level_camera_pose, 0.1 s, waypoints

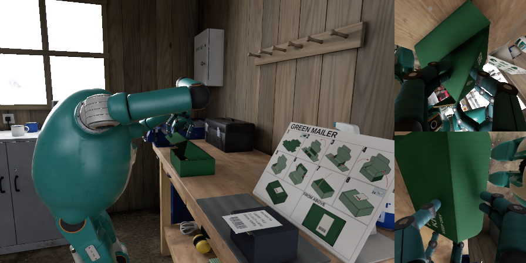R -83 203 1187, -9 99 -3, -96 -10 -28, 69, tips 0 -44 146, 12 42 147, -12 42 147. L -69 253 1325, 25 62 -74, 86 -50 -13, 33, tips 0 25 145, 12 -24 146, -12 -25 147. Base. Camera 375, 0 16 99, 100 -1 0
R479551547491599497404490472069t500500500i500500500m500500500 L483563581525562426586450487033t500500500i500500500m500500500 B500500500

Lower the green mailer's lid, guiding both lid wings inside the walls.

R479552547490600497404490472069 L483563581524563426586451487032t500499500
